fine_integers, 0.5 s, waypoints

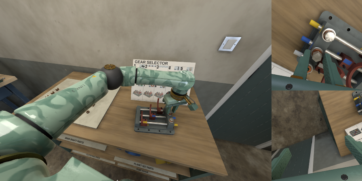R 516 -368 481, 0 0 -100, 0 100 0, 110. L 491 -43 102, 0 -1 -100, -55 83 0, 27. Base. Camera 137 30 525, 70 27 -66, 36 -93 0
51625,-36845,48052,-3,-31383,-22,11000,49124,-4253,10180,9039,-30057,78,2671,0,0,0

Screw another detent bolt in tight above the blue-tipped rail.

51603,-36797,48075,-6,-31413,-3,11000,49138,-4256,10252,8141,-30344,57,0,24,-52,9
